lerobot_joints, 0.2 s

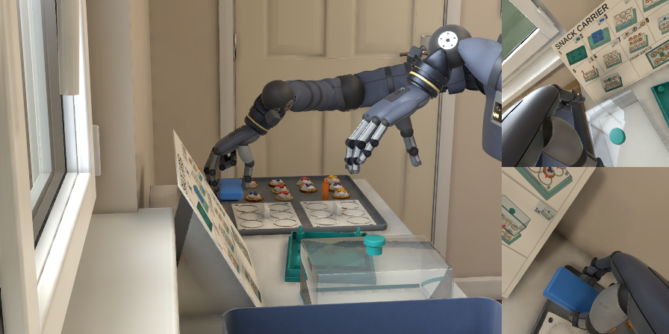R joints 75 23 -71 72 42 -76 57, 709 -136 895, 1 0 -100, 99 -17 1, 44, tips 15 17 124, 24 76 125, 6 76 125, -10 41 57, -22 41 51. L joints 94 69 -72 111 74 -82 42, 534 320 1052, 0 0 -100, -100 0 0, 96, tips 15 12 123, 21 -106 124, 4 -106 125, -13 -107 122, -28 -104 102. Torso joints 626. Base. Camera 1061 1617 1411, -21 -94 -26, -98 22 0
{"right_j1.pos": 75.3, "right_j2.pos": 23.2, "right_j3.pos": -71.1, "right_j4.pos": 72.0, "right_j5.pos": 42.0, "right_j6.pos": -76.5, "right_j7.pos": 56.8, "right_grip.pos": 45, "right_thumb_x.pos": 15.2, "right_thumb_y.pos": 17.3, "right_thumb_z.pos": 124.4, "right_index_x.pos": 24.0, "right_index_y.pos": 75.9, "right_index_z.pos": 125.4, "right_middle_x.pos": 6.1, "right_middle_y.pos": 75.7, "right_middle_z.pos": 124.8, "right_ring_x.pos": -9.8, "right_ring_y.pos": 41.0, "right_ring_z.pos": 57.1, "right_little_x.pos": -21.7, "right_little_y.pos": 40.9, "right_little_z.pos": 51.4, "left_j1.pos": 94.0, "left_j2.pos": 68.6, "left_j3.pos": -72.5, "left_j4.pos": 111.1, "left_j5.pos": 74.3, "left_j6.pos": -81.8, "left_j7.pos": 41.9, "left_grip.pos": 100, "left_thumb_x.pos": 15.1, "left_thumb_y.pos": 12.0, "left_thumb_z.pos": 123.1, "left_index_x.pos": 21.1, "left_index_y.pos": -105.7, "left_index_z.pos": 124.2, "left_middle_x.pos": 4.0, "left_middle_y.pos": -106.2, "left_middle_z.pos": 125.3, "left_ring_x.pos": -12.5, "left_ring_y.pos": -106.9, "left_ring_z.pos": 121.6, "left_little_x.pos": -28.1, "left_little_y.pos": -104.4, "left_little_z.pos": 102.2, "t1.pos": 626.1, "forward.pos": 0.0, "left.pos": 0.0, "turn_left.pos": 0.0}

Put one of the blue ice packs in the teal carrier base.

{"right_j1.pos": 75.4, "right_j2.pos": 20.4, "right_j3.pos": -73.0, "right_j4.pos": 77.1, "right_j5.pos": 40.5, "right_j6.pos": -81.9, "right_j7.pos": 65.0, "right_grip.pos": 30, "right_thumb_x.pos": 19.3, "right_thumb_y.pos": 58.2, "right_thumb_z.pos": 110.2, "right_index_x.pos": 21.9, "right_index_y.pos": 54.2, "right_index_z.pos": 120.3, "right_middle_x.pos": 5.4, "right_middle_y.pos": 55.1, "right_middle_z.pos": 117.9, "right_ring_x.pos": -9.8, "right_ring_y.pos": 42.0, "right_ring_z.pos": 56.2, "right_little_x.pos": -21.4, "right_little_y.pos": 41.0, "right_little_z.pos": 51.2, "left_j1.pos": 93.9, "left_j2.pos": 68.7, "left_j3.pos": -72.5, "left_j4.pos": 111.2, "left_j5.pos": 74.3, "left_j6.pos": -81.7, "left_j7.pos": 42.0, "left_grip.pos": 100, "left_thumb_x.pos": 15.1, "left_thumb_y.pos": 12.0, "left_thumb_z.pos": 123.1, "left_index_x.pos": 21.1, "left_index_y.pos": -105.7, "left_index_z.pos": 124.2, "left_middle_x.pos": 4.0, "left_middle_y.pos": -106.2, "left_middle_z.pos": 125.3, "left_ring_x.pos": -12.5, "left_ring_y.pos": -106.9, "left_ring_z.pos": 121.6, "left_little_x.pos": -28.1, "left_little_y.pos": -104.4, "left_little_z.pos": 102.2, "t1.pos": 626.7, "forward.pos": 0.1, "left.pos": 0.0, "turn_left.pos": 0.0}
